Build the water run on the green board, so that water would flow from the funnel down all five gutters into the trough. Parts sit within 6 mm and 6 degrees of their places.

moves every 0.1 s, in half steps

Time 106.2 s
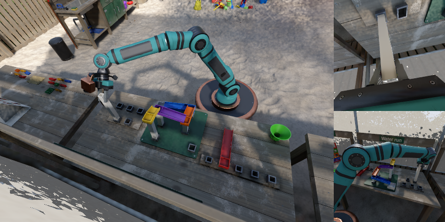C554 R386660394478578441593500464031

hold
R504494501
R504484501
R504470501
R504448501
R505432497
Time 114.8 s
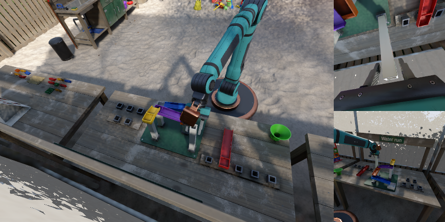C554 R514658334478578441593500464050

R536458570
R549480578500500500504
R564514575
R575546558500500500508
R584574528
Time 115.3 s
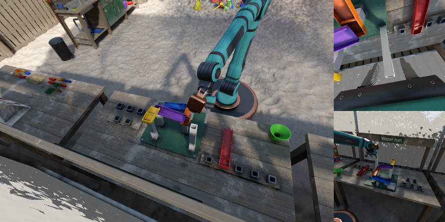C554 R523656347477577441593500464058

R590588498500500500504
R591592468
R589592445498498502504
R584588428
R580586417496498501500
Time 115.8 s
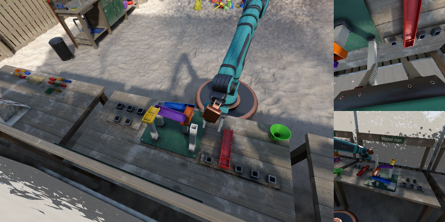C554 R540674342477577440593501464066

R575584410
R569586409
R563588410498500500500
R554588414
R542584426
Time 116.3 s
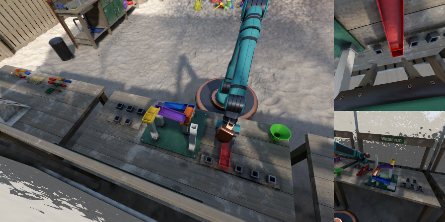C554 R554691324477576440593501464066

R527574440
R514556458
R505538472
R501520484
hold
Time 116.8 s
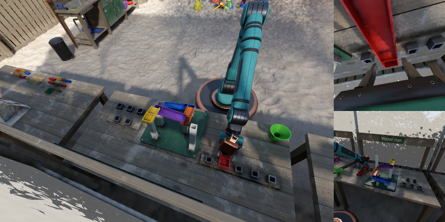C554 R557703315477576439594500465066

hold
hold
hold
R499504496
R494514489
R490528478
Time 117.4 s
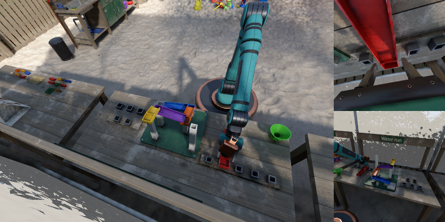C554 R556704314477576439594500465066

R487538469
R487536469
R490528476
hold
hold
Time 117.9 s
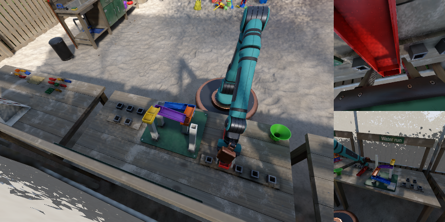C554 R554710309477576439594500465066

R500500498
R500498500498500500472
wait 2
R500498502500500500500
R500496502
R500486502
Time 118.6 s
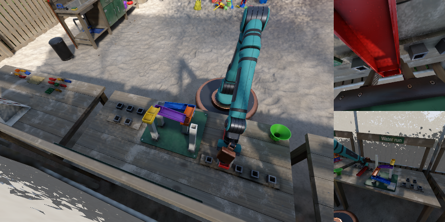C554 R554711308477576439594500465050

R502472502
R501448504
R503428507500498500500
R502406509500490500500
R502392509502478500500
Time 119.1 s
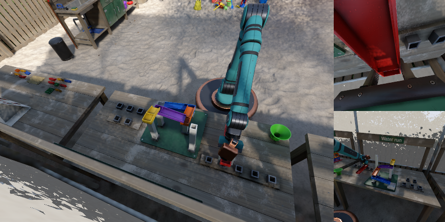C554 R555699309478576438594500467050

R502386511502466500500
R502386513502456498500
R501390514500450498500
R499392514500448498500
R497394516500446500500
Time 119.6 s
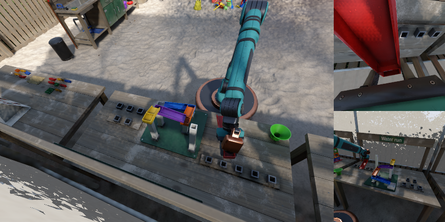C554 R555678312497577436600500496050

R492398519500446500500
R488398520500446500500
R484400523500446500500
R479402527500448500500
R475404528502448500500
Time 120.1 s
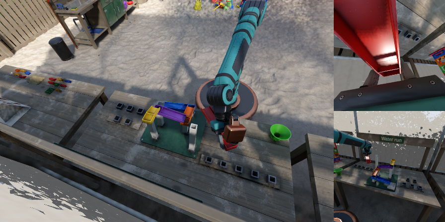C554 R552659316520577439595500531050

R468408531502448500500
R462410532502446500500
R455416534502446500500
R448420537502448500500
R442428538502448500500
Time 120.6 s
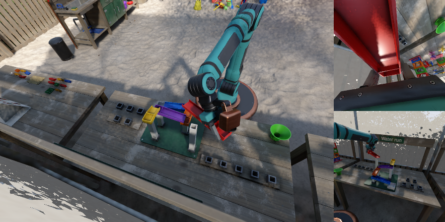C554 R543643322539578451578500563050

R436434541502448500500
R427446542502448500500
R421458544502448500500
R412476545502448500500
R408494546502450502500
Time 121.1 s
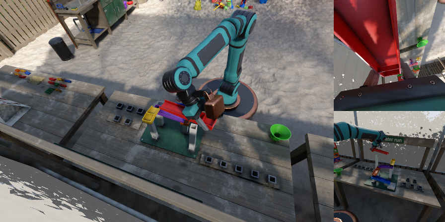C554 R528634330553578468551501586050

R415520543502458502500
R428540536502470502500
R453546526502482500500
R473540515
R488526508
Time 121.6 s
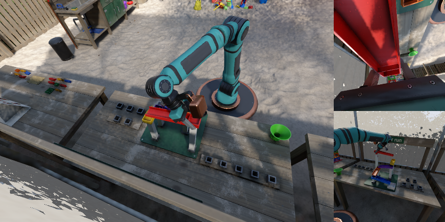C554 R516641335558579478536500593050

hold
hold
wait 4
R504496501
hold
R506496499
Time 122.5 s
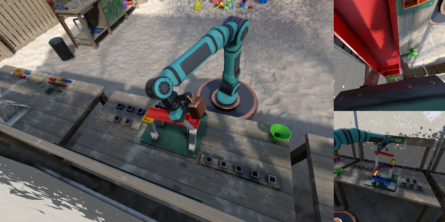C554 R516642335558579478536500593050

hold
R504498501
hold
hold
R502498502
R502502502500498502500
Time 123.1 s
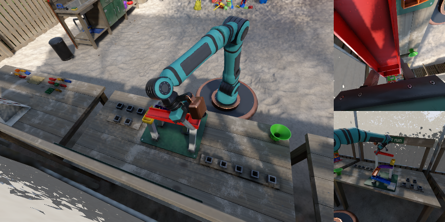C554 R516642335558579478536500593050

R502504502
R502508502
R502510500
R502510500
R502510500
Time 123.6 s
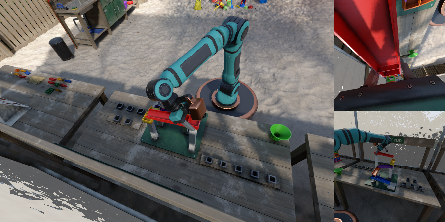C554 R516644335557579478535500594050

R502510502
R502512502
R502512502
R504512501
R504512501
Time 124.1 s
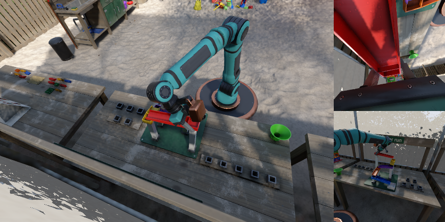C554 R516647335557579478535500594050

R504512501
R502510502
R502508502
hold
hold
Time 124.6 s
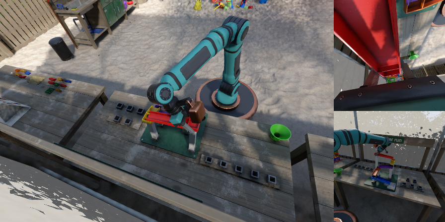C554 R516649335557579478535500594050

hold
R502498500502500500516
hold
hold
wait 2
R495488503
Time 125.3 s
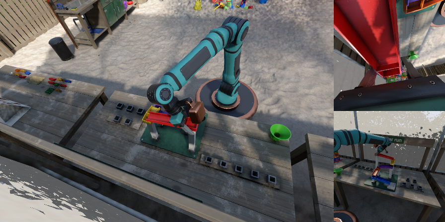C554 R516649335557579479535500594066

R489476506
R478450510
R475428514
R494412511
R523408506500502500508
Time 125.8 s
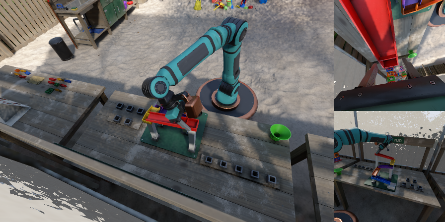C554 R512640337557579479535500594066

R566418504
R601438504500506500506
R628466509500514502500
R642494514500522502506
R645518520500528502500
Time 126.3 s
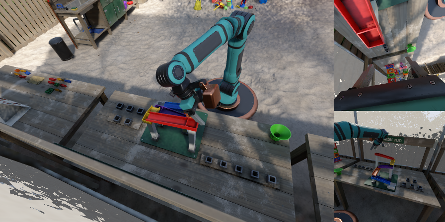C554 R530630338555580476541500591086

R642534522500532500507
R640548526500534500500
R637556529500536500506
R633562530500536502500
R630566532500536502506
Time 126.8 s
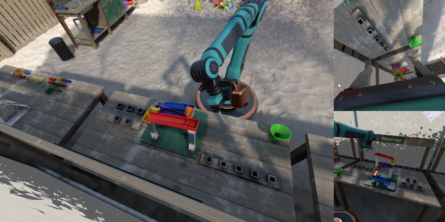C554 R557639343548580464560500580099

R628570532500536502500
R626572533500536502505
R624576533500538502500
R622576532500536500500
R622578532500536500500
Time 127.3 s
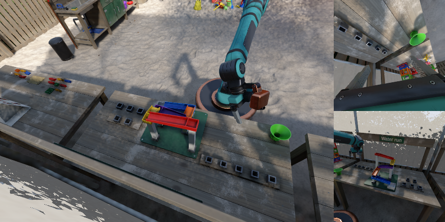C554 R582654349537581454578500562110

R622578532502536500500
R620580532502536500500
R621580530502536500500
R621582528500536500500
R621582526500536500500
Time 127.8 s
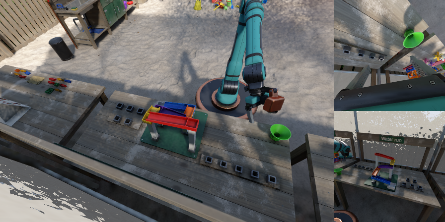C554 R606670355524581447591500541110

R622580522500534500500
R623580516500530500500
R623580508500522500500
R620582500
R604578488500506500500
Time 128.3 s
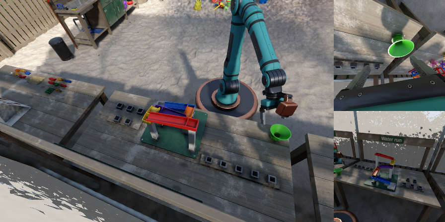C554 R629687357513582444597501523110

R583570479
R555556476
R532540479
R514522488
R505510495
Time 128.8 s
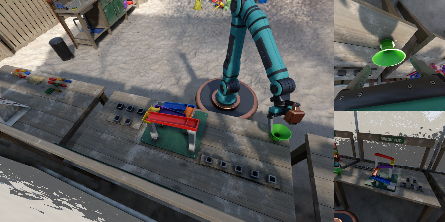C554 R640697353512582444598501522110

hold
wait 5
R498498502
hold
hold
hold
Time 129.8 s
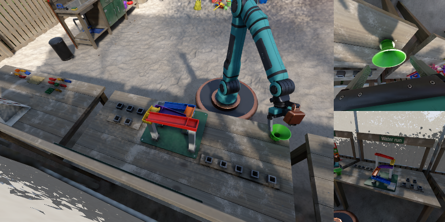C554 R640698353513582444597500522110

R500506498
R502516490
R504532478
R507542471
R507540473
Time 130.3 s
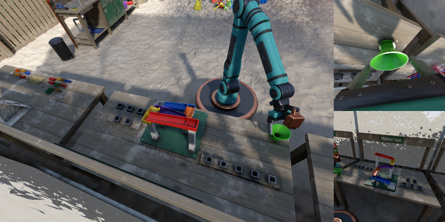C554 R641703350513582444597500522110

R506532479
hold
hold
hold
R500498500498500500487
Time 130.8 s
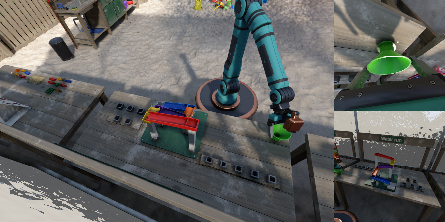C554 R641706347513582444597500522108

hold
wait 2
R500496502500500500492
R500486502
R498472502
R487446502
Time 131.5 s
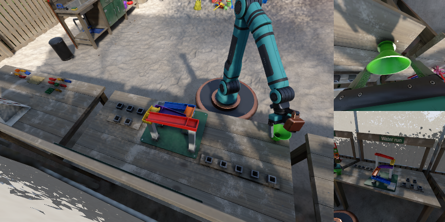C554 R641705347513582443597500522102

R474422499
R448404497
R424396494
R402396492
R388400492500502500500
